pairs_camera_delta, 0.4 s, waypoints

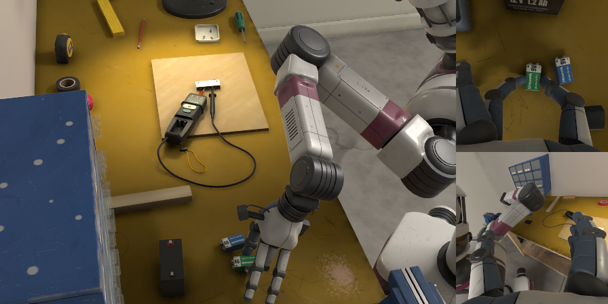R 320 -365 1427, -62 66 -42, -74 -30 61, 126, tips 0 -75 145, 23 74 147, 0 74 147, -23 74 147. L 42 207 1223, -48 69 54, -11 -66 74, 20, tips 0 21 145, 23 -97 134, 0 -17 146, -23 -97 134. Camera 982, 1 -75 -66

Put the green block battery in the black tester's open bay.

R: position x=+0 y=+0 z=+0 | L: position x=-10 y=-37 z=-19 rotation rx=-0.1 ry=+5.4 rz=+4.6 grip=-15 thumb thumb_x=+0 thumb_y=-17 thumb_z=-6 index index_x=+0 index_y=+9 index_z=+7 middle middle_x=+0 middle_y=+24 middle_z=-11 ring ring_x=+0 ring_y=+9 ring_z=+7
